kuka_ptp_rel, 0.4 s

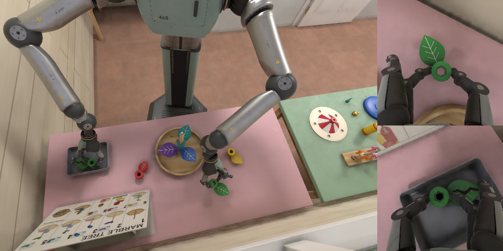R joints 78 52 -126 91 -19 -30 -145, 601 -371 816, 53 -9 -84, -12 -99 3, 33, tips 0 -28 144, 23 80 145, 0 22 146, -23 80 145. L joints 71 29 -103 80 -53 -44 -100, 656 217 851, 50 23 -84, 56 -82 11, 32, tips 0 28 144, 23 -87 141, 0 -22 146, -23 -91 139. Torso joints 837. Base. Camera 798 49 1790, -41 3 -91, -7 100 7

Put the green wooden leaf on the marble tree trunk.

R: GRIP(18.0)
L: PTP_REL {A1 -1.78, A2 3.56, A3 16.96, A4 2.82, A5 -11.34, A6 6.24, A7 32.66}
L: GRIP(17.5)
